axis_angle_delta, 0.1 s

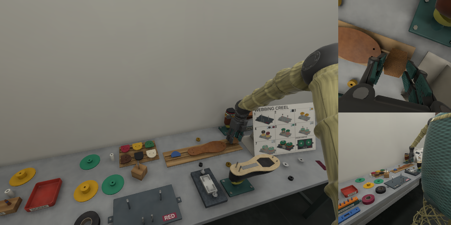R 868 -424 67, 0 0 -100, 30 -95 0, 52. Base. Camera 140 -2 737, 84 -1 -54, -2 -100 0

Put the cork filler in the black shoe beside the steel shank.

position: -0.1 0.0 0.1; rotation: 0.03 0.00 -1.00 0.5; gripper: 4.3
base: 0.0 0.0 0.0
